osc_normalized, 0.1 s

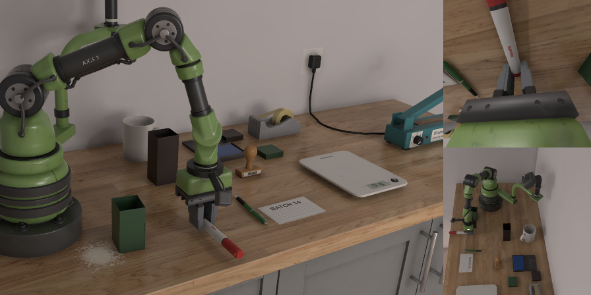R 297 106 27, 0 0 -100, -72 -69 0, 16. Camera 515 -860 580, -18 91 -38, 97 22 6

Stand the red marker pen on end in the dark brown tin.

[-0.044, 0.066, 0.123, 0.077, 0.104, 0.006, 0.77]
